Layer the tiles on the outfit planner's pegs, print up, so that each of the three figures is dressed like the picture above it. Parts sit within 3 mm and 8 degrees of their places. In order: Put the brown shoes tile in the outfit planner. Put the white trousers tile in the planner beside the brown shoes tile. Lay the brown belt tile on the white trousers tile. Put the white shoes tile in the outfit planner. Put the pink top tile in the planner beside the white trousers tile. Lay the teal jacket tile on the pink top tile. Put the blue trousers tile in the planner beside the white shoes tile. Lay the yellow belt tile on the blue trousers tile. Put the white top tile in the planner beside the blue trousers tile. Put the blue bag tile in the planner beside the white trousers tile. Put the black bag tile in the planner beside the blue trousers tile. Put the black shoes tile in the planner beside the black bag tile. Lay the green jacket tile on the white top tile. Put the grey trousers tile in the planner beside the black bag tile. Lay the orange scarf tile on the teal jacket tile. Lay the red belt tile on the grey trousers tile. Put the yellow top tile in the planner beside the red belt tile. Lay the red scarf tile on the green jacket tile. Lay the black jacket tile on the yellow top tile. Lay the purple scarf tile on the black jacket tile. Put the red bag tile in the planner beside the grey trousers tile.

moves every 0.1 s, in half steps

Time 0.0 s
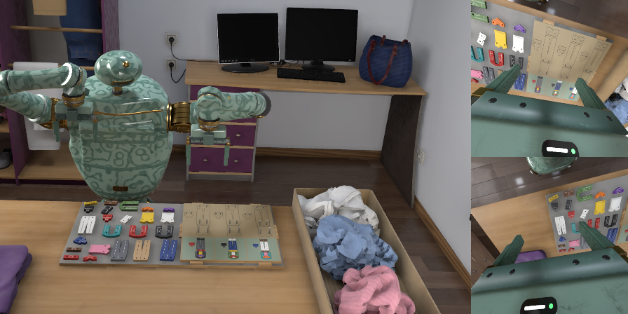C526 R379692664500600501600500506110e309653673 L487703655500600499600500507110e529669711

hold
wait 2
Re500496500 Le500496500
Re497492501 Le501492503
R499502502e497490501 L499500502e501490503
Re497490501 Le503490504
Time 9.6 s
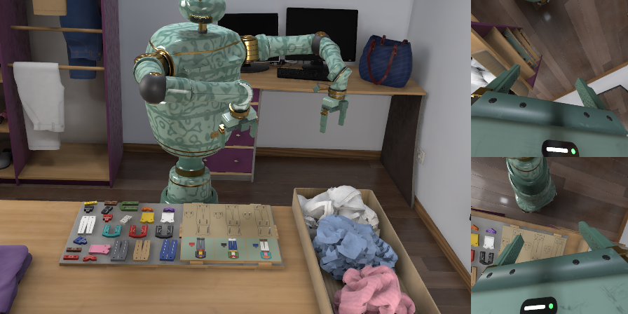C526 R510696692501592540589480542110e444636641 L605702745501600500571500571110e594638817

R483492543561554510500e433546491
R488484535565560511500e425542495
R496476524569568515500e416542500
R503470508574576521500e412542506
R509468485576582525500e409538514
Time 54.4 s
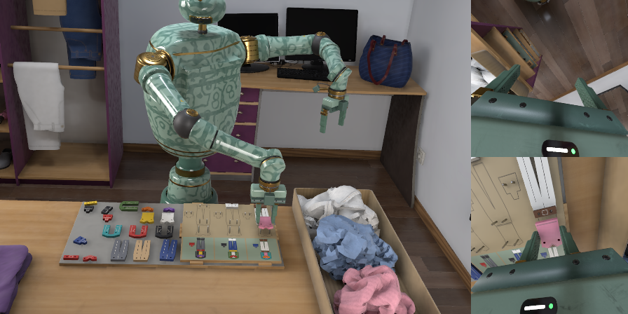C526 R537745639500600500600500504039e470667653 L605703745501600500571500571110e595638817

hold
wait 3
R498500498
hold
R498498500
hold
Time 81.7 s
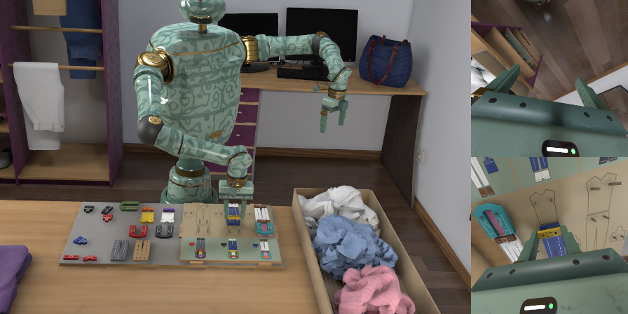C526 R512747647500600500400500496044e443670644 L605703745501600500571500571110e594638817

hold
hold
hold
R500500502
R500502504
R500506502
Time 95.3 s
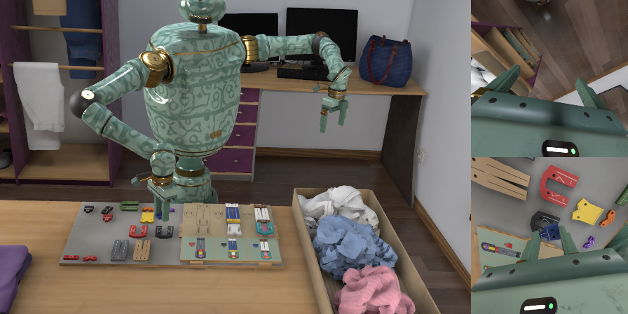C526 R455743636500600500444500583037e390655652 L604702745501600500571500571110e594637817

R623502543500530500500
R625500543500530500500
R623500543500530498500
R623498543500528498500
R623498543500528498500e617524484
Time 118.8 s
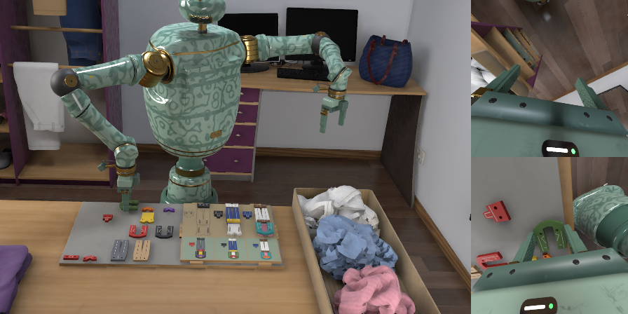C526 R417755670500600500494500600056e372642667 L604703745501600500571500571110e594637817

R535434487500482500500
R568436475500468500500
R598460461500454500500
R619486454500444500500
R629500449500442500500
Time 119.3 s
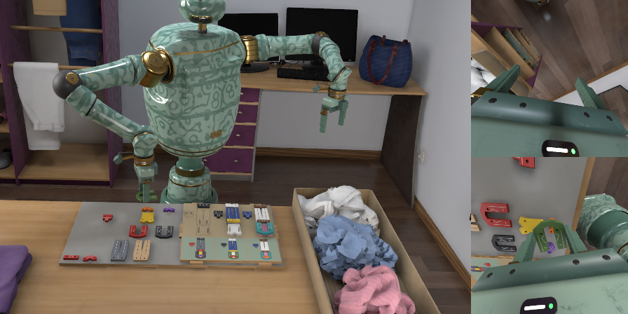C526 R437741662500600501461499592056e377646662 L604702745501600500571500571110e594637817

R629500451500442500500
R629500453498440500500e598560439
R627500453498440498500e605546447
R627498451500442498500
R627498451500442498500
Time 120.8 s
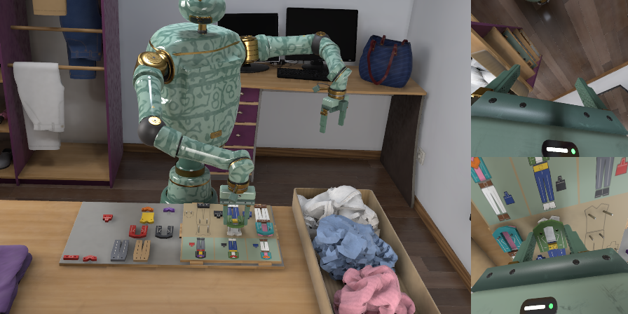C526 R513745634500600500400500496056e443671645 L605702745501600500571500571110e594638817

hold
hold
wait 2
R496500500
hold
hold
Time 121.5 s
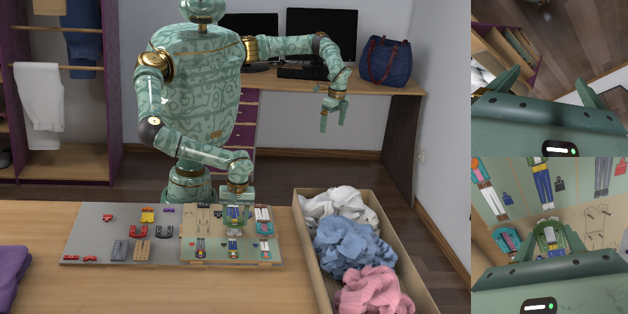C526 R512745634500600500400500496056e443671645 L605703745501600500571500571110e594638817

hold
R500502502
R498504502500498500500
R498508500
R500510500
R500516502
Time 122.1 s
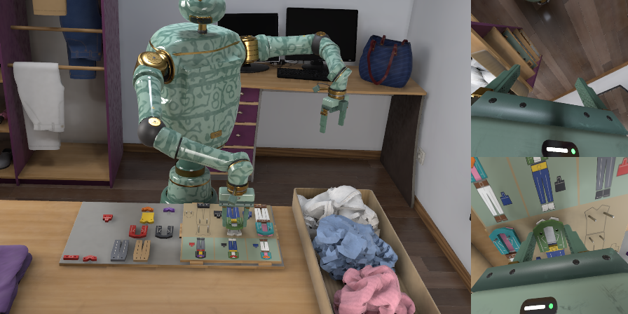C526 R512747634500600500400500496056e443672645 L605703745501600500571500571110e594638817

R500522500
R498520500
R498512502
R500504502
hold
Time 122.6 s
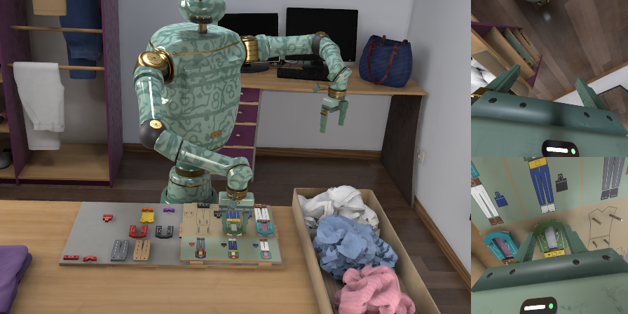C526 R512751634500600500400500496056e444674646 L605702745501600500571500571110e594638817

R500500500
hold
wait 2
R500500500500500500510
R500500500500500500505
hold
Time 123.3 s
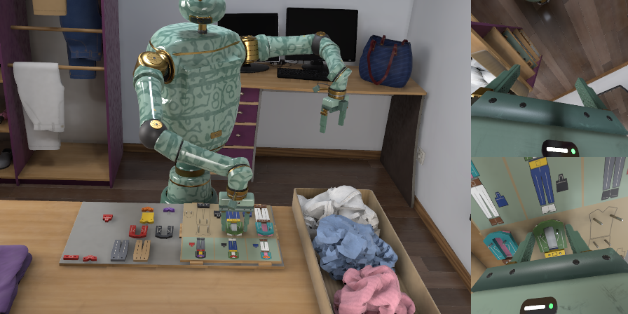C526 R512752634500600500400500496061e444674646 L605703745501600500571500571110e594638817

hold
R498486500
R498466500
R477458492
R442464478
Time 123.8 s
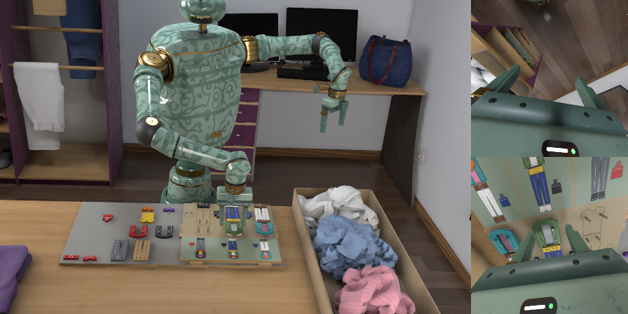C526 R509745633500600500400500496061e441672645 L605703745501600500571500571110e594638817

R409478466500500500494
R389490458
R380498454
R380500454
R380500454
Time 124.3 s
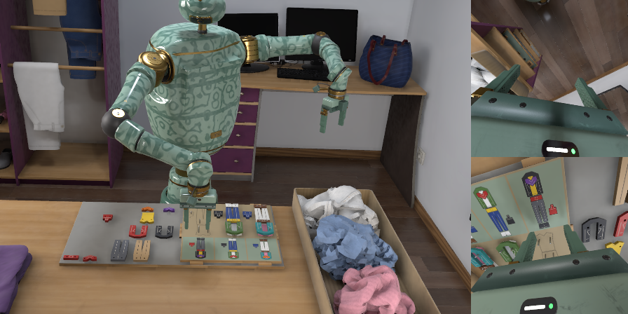C526 R479743621500600500400500495055e416666644 L605703745501600500571500571110e594638817

R379500454
R379500454
R381498454
R381498456
R379500456500502502500
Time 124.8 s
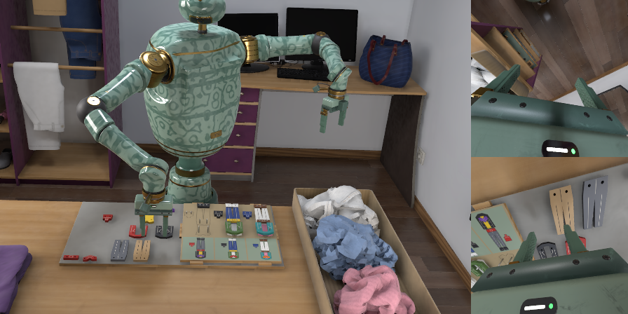C526 R449743609500600500400500496055e396659649 L604703745501600500571500571110e594638817

R383504456
R387512458
R411526466500500500500
R451538481
R481536493
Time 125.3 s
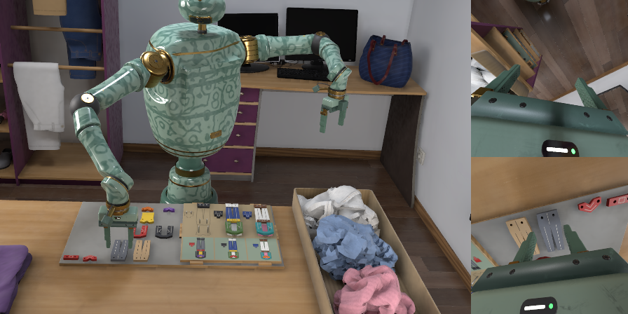C526 R424750599500600500400500496055e390658653 L604702745501600500571500571110e594638817

R496520498e510502495
R500508502
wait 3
R500498500
hold
R500498500
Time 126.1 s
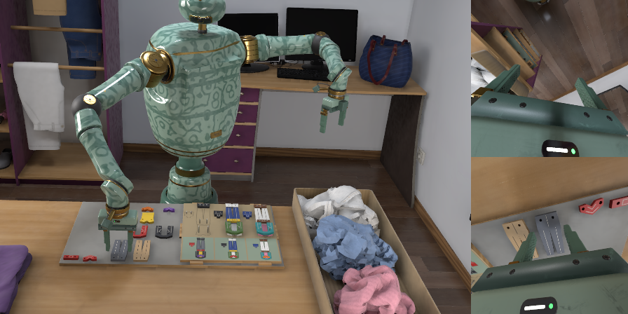C526 R424751599500600500400500496055e392658652 L604702745501600500571500571110e594637817

R502498500
hold
hold
hold
R498506500
R496514502
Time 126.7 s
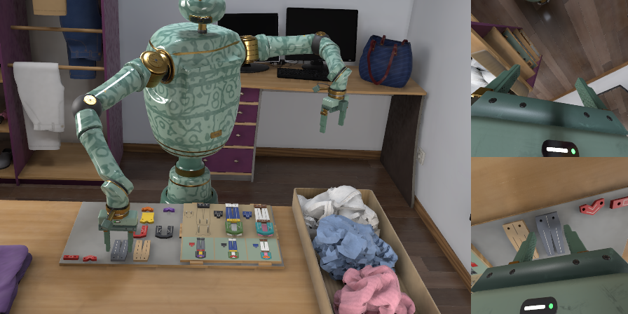C526 R424752599500600500400500497055e392658652 L604702745501600500571500571110e594637817

R496518502
R500518500500498500500
R500512500
R500506502500500500487
hold
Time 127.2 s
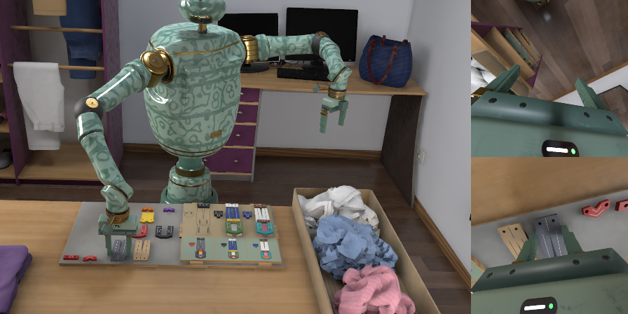C526 R424756599500600500400500496047e393660651 L605702745501600500571500571110e594637817

hold
R500500500
R500496500
R500476500
R504452504
R528440524
R555442544
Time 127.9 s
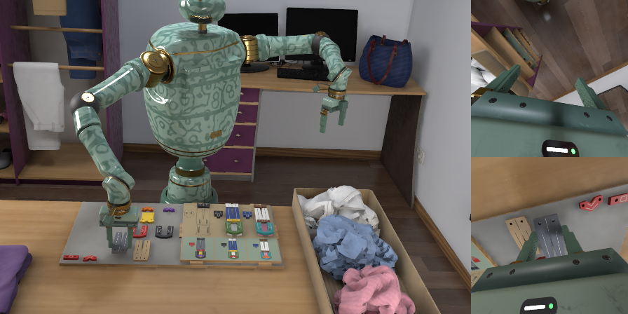C526 R426747601500600500400500496047e390656653 L604702745501600500571500571110e594637817

R577464565
R592488576
R598500581
R600500583
R600500583
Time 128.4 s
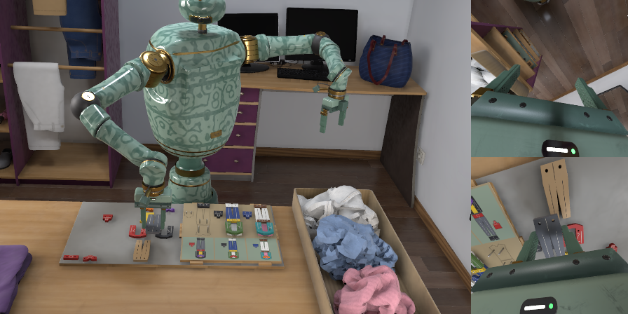C526 R447743619500600500400500496047e392657651 L604703745501600500571500571110e595637817

R600500581
R600500581500500498500e556524476
R598500581e563528478
R596500581e573534481
R590504576e577534485
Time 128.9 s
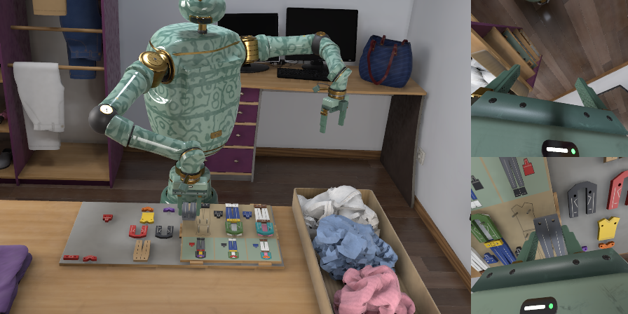C526 R476743644500600500400500496047e408665646 L605702745501600500571500571110e595638817

R564514554
R534524530
R513518513
R502508504
hold
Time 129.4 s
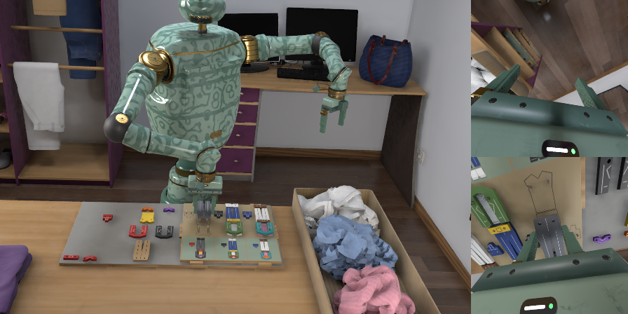C526 R486747652500600500400500496047e417670645 L604702745501600500571500571110e594637817

hold
hold
R498504500
R498506500
R498508502
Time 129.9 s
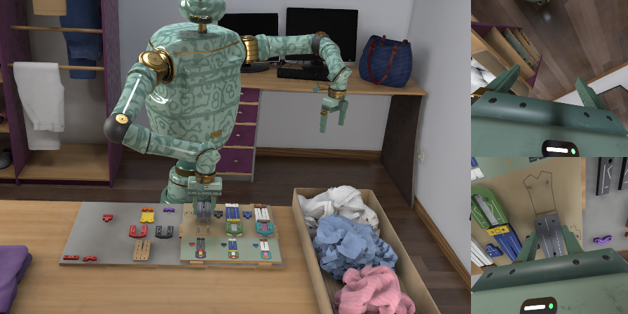C526 R486748652500600500400500496047e417670645 L605703745501600500571500571110e594637817

R500512502
R500518500
R498522500
R498520500
R500512502
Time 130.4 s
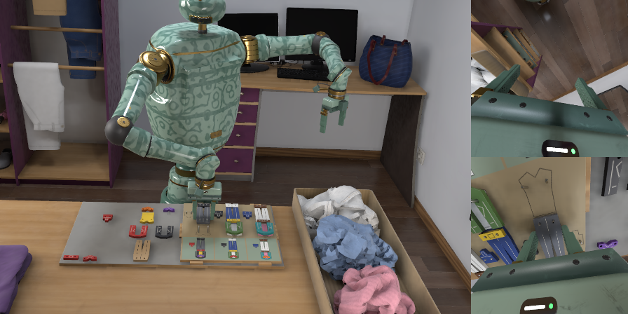C526 R486753652500600500400500496048e418673646 L605703745501600500571500571110e594637817

hold
R500502502
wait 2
R500502500500500500510
R500502500500500500505
hold
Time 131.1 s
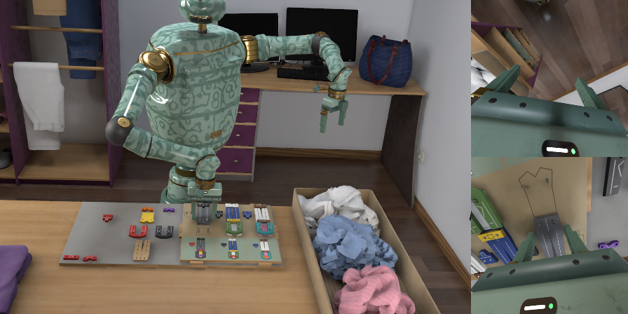C526 R486754652500600500400500496057e418673646 L604703745501600500571500571110e594638817

hold
R498486500
R498464500
R478452506
R445452516
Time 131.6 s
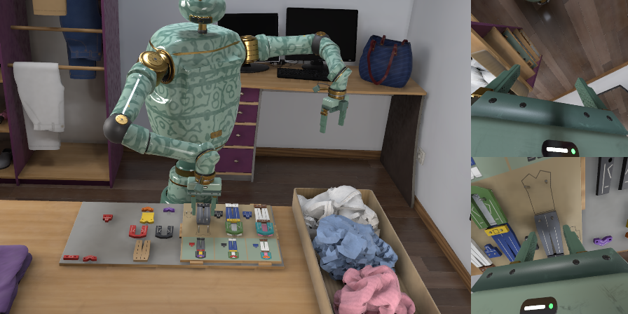C526 R484747652500600500400500496052e415670645 L605703745501600500571500571110e594637817

R414464526500500500495
R390484532
R378498535
R376500535
R380504535
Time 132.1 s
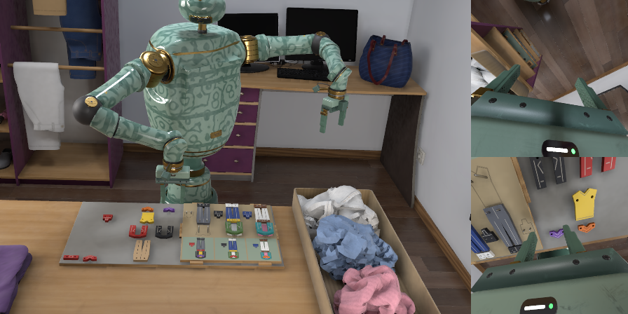C526 R455743660500600499400500496048e390658653 L604703745501600500571500571110e594638817

R388514532
R411528524
R451540513
R482538505
R496522500
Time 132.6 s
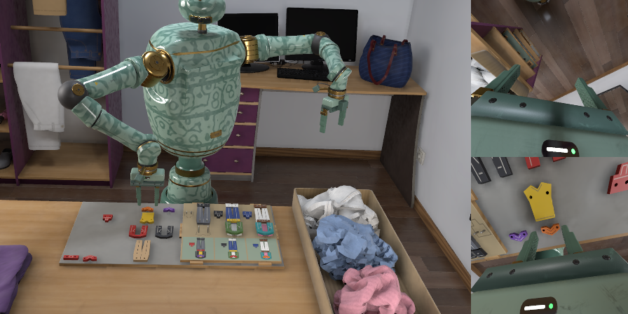C526 R436751665500600500400500496047e380651659 L604703745501600500571500571110e594638817

R500506500
hold
hold
hold
R498506500
R496512502500502500500
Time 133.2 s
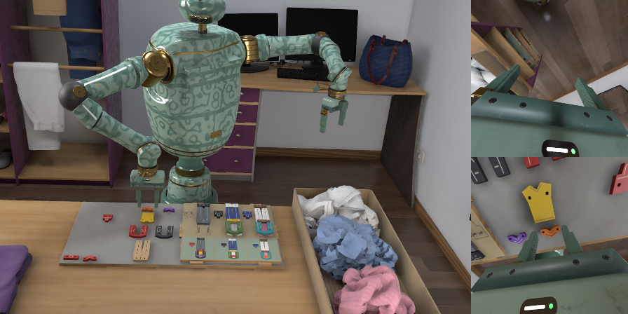C526 R436752665500600500400500496047e381651659 L605702745501600500571500571110e594637817

R496516502
R500516502
R500512500
R500508500500500500487
hold
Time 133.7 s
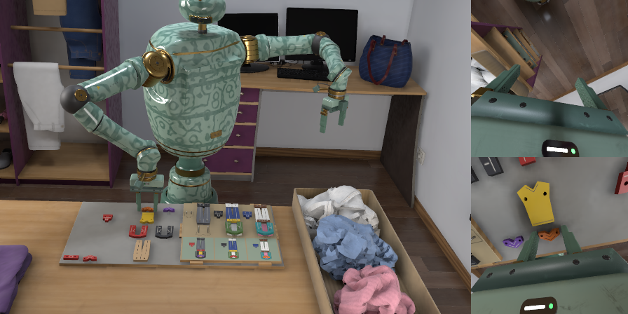C526 R436756665500600500400500497039e382654658 L605702745501600500571500571110e594637817

hold
hold
R500496500
R502472500
R510444497
R541432487
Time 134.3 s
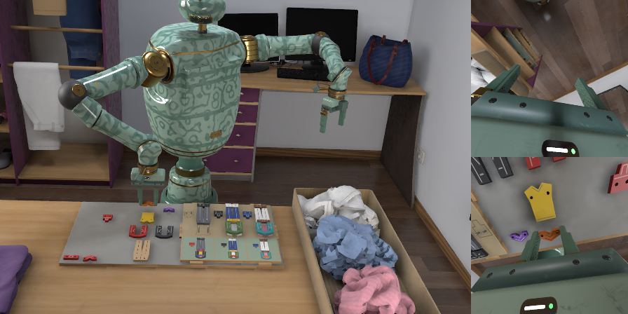C526 R437750665500600500400500497040e380650659 L604702745501600500571500571110e595637817

R576438475
R608464464
R627488459e590560446
R633498459
R633498459
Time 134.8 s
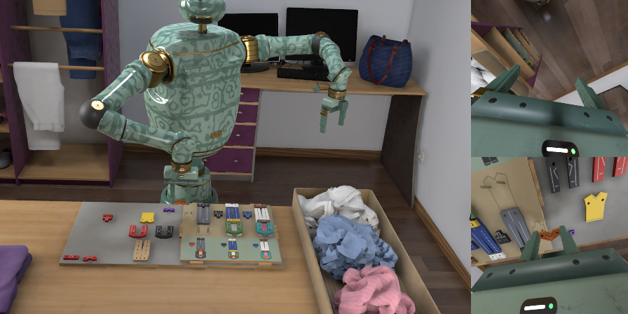C526 R469741655499600500400499496040e398661649 L605703745501600500571500571110e595638817

R633500459
R633500459
R633500459
R633500459
R633500459
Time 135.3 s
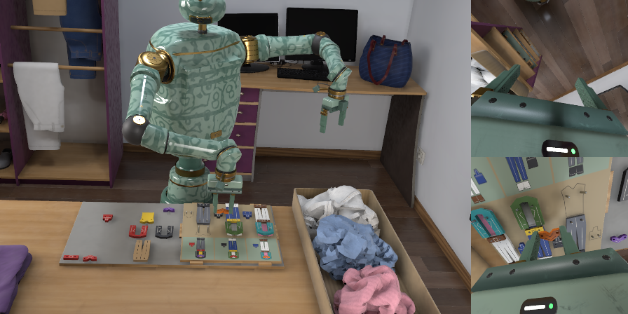C526 R505741644499600501400499496040e432671644 L605702745501600500571499571110e595638817

R631500457
R631500457
R625504459
R592514469
R555522480
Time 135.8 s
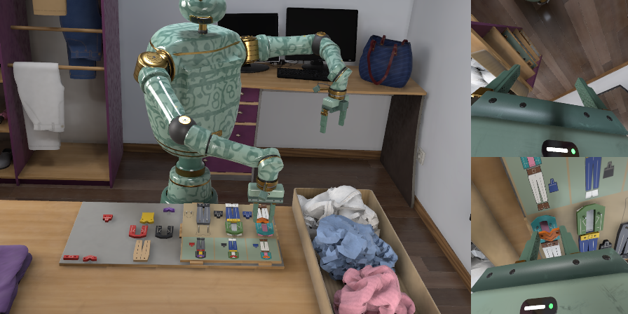C526 R535742635499600501400499496040e466673653 L605703745501600500571500571110e594638817

R523520490
R504512496
hold
hold
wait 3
R498500500
